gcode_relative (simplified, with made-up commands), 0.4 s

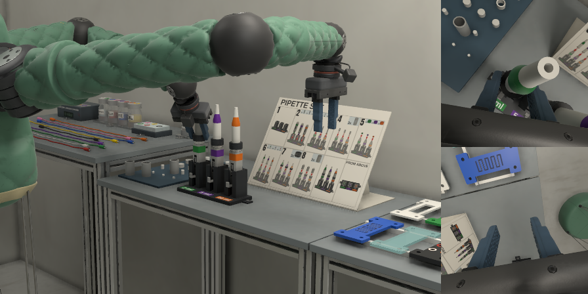R 731 -546 274, 0 0 -100, -100 -7 0, 46. L 748 -26 173, 51 27 -82, 47 -88 1, 37. Camera -619 -1731 591, 64 74 -20, 76 -65 0

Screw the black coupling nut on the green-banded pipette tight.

T1 G91 G1 X0.7 Y0.0 Z-0.5
T2 G91 G1 X0.6 Y0.8 Z0.1 A0.1 B0.3 C-10.8 S30.8
